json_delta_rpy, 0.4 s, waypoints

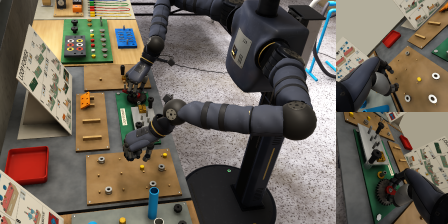R 489 -121 36, 7 -7 -99, 75 66 1, 21, tips 15 27 124, 23 63 125, 6 63 125, -10 43 56, -22 42 51. L 554 333 112, 0 0 -100, -98 19 0, 19, tips 15 -23 124, 15 -71 126, 6 -44 74, -10 -41 66, -22 -39 60. Base. Camera 685 1108 890, -21 -77 -60, -97 21 8

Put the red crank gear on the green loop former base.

{"right": {"position": {"x": 0.2, "y": -1.0, "z": -0.1}, "rotation": {"roll": -0.2, "pitch": 0.0, "yaw": -0.1}, "grip": 0.30, "thumb": {"thumb_x": 0.3, "thumb_y": -4.2, "thumb_z": 0.2}, "index": {"index_x": 0.1, "index_y": 4.9, "index_z": 0.2}, "middle": {"middle_x": 0.0, "middle_y": 5.1, "middle_z": 0.4}, "ring": {"ring_x": -0.3, "ring_y": -0.6, "ring_z": -0.1}, "little": {"little_x": 0.4, "little_y": 0.0, "little_z": -0.1}}, "left": {"position": {"x": 0.4, "y": -0.2, "z": -0.3}, "thumb": {"thumb_x": 0.1, "thumb_y": 0.2, "thumb_z": 0.0}, "index": {"index_x": 0.1, "index_y": 0.0, "index_z": -0.3}, "middle": {"middle_x": -0.1, "middle_y": 0.0, "middle_z": -0.3}, "ring": {"ring_x": 0.0, "ring_y": 0.4, "ring_z": -0.2}, "little": {"little_x": 0.2, "little_y": -0.1, "little_z": 0.0}}}
